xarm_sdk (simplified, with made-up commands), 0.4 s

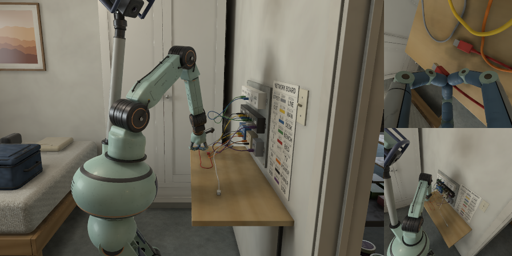R 401 395 839, 21 52 -83, -29 -77 -56, 3, tips 0 -10 130, 9 3 131, -9 4 131. Base. Camera -119 -1138 1344, 29 93 -23, 96 -30 1
arm.set_servo_cartesian([401.3, 395.0, 839.0, -145.7, -0.7, -20.8])
arm.set_gripper_position(20)
arm.move_thumb(0.0, -10.2, 129.7)
arm.move_index(8.6, 3.1, 131.2)
arm.move_middle(-8.8, 3.6, 131.0)
base.move(0.0, 0.0, 0.0)

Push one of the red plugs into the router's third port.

arm.set_servo_cartesian([401.2, 394.9, 849.5, -145.7, -0.7, -20.8])
arm.set_gripper_position(0)
arm.move_thumb(0.0, -6.4, 128.6)
arm.move_index(-1.4, -0.5, 125.5)
arm.move_middle(0.3, 0.0, 125.2)
base.move(0.1, 0.0, 0.0)
